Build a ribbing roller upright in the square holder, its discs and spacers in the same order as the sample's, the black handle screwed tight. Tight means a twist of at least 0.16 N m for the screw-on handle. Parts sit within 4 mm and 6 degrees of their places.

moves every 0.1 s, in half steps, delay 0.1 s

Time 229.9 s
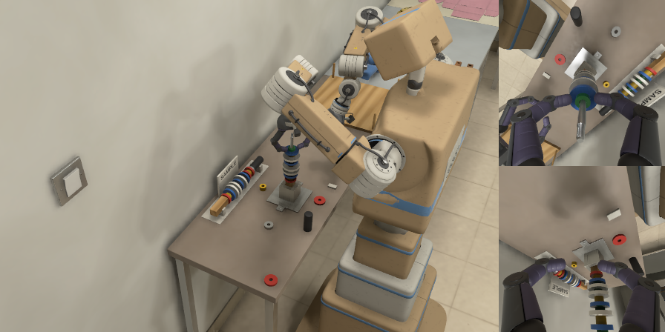C541 R555794610461591482542500409045t500469630i500530631e600708668 L530773580505600501402505483036t500528630i500476630e519686529

L495512400498508501500
L479532393498514501500
L463548393498518501500
L455558389498520501500
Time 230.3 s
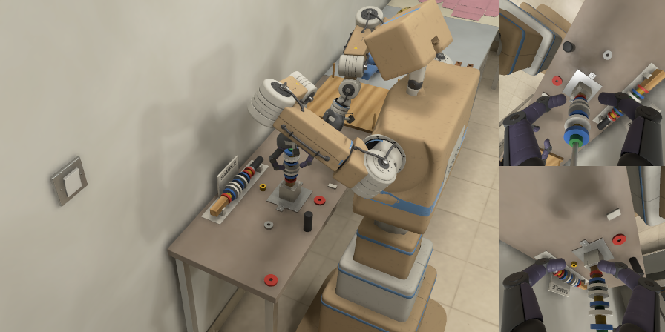C541 R555794610461591483542500409045t500469630i500530631e600708668 L527778559504600501400504491044t500531630i500470630e510685514

L454556392498522501500e463530419
L456556394500522503500e471530415
L456556394500520503500e475538411
L456558394500520503500e479548403
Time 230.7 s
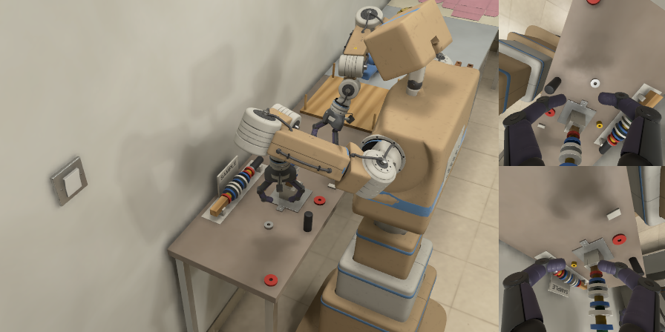C541 R555794609462591483542500409045t500469630i500530631e600708668 L517791536503600500400503507044t500531630i500470630e501691495

L454556392500522503500e486566392
L459556391500522503500e498578388
L466556388498522504500e511574382
L489550387499522506500e529566388
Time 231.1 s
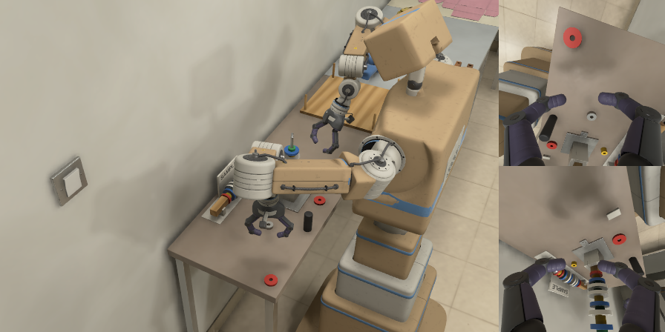C541 R555794609462591483542500409045t500469630i500530631e600708668 L507804513502600500403502522044t500531630i500470630e498705471

L511544395501520504500e541554393
L515542428500514503500e531542430
Re501502502 L509538467e514534476
L504528489498502501500
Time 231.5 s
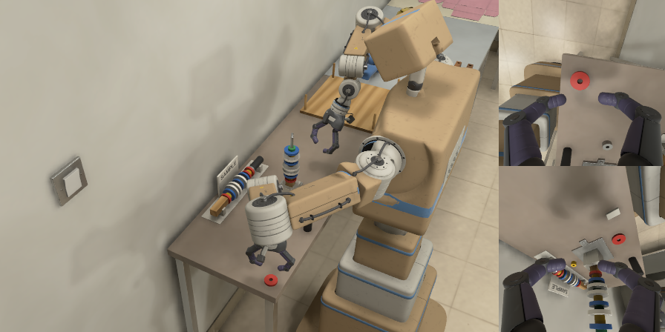C541 R555794609462591483542500409045t500469630i500530631e600708668 L508814495501600501406500534044t500531630i500470630e505716449

L503516497
L503508497
L503504497
hold
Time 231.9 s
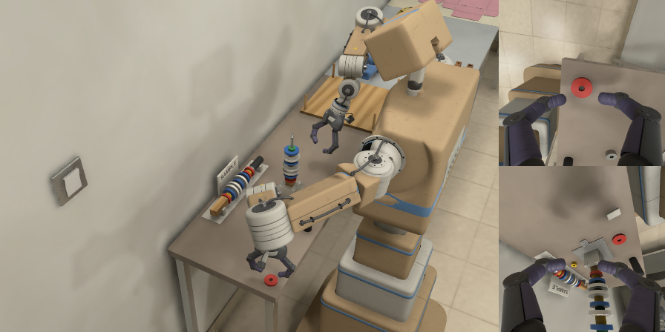C541 R555794609462591483542500409045t500469630i500530631e600708668 L508818494500600500406500535044t500531630i500470630e506720448

hold
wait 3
L504496505
hold
hold
